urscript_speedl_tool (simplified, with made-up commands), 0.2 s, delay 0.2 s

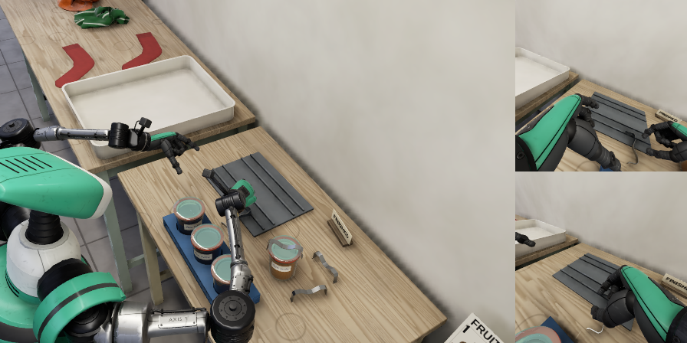R -30 1061 1037, -33 84 42, 67 -11 74, 12, tips 15 27 125, 15 65 126, 6 43 74, -10 40 66, -21 39 60. L -166 988 1124, 72 63 -29, -37 0 -93, 71, tips 15 12 123, 15 -105 123, 6 -44 74, -9 -40 66, -21 -39 60. Base. Camera 1186, 3 68 74, 100 -5 0

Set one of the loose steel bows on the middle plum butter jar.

right: speedl(in_tool([-0.045, 0.066, 0.045, -0.05, 0.05, -0.01]), a=5)
right: rq_move(230)
right: set_thumb([0.000, 0.000, 0.000])
right: set_index([0.001, 0.007, 0.005])
right: set_middle([-0.005, 0.000, 0.003])
right: set_ring([0.000, 0.000, 0.000])
right: set_little([0.000, 0.000, 0.008])
left: speedl(in_tool([0.000, 0.000, 0.000, 0.00, 0.00, 0.00]), a=5)
left: rq_move(66)
left: set_thumb([0.000, 0.000, 0.000])
left: set_index([0.000, 0.000, 0.000])
left: set_middle([0.000, 0.000, 0.000])
left: set_ring([0.000, 0.000, 0.000])
left: set_little([0.000, 0.000, 0.000])
set_base([0.000, 0.000, 0.00])
